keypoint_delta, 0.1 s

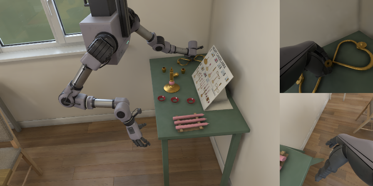R -62 963 825, 48 75 45, 5 48 -87, 96, tips 15 -12 123, 26 105 124, 5 106 125, -16 106 122, -40 102 103. L 364 1017 1712, 13 99 3, 20 0 -98, 20, tips 15 -27 124, 22 -64 125, 5 -60 125, -11 -40 65, -27 -37 59. Base. Camera 1033, -6 62 78, 99 10 0

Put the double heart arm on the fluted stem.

R500500500t500500500i500500500r500500500 L500501498496500515503500484t502475491i499512496m500511495r500500497l500500498 B500500500
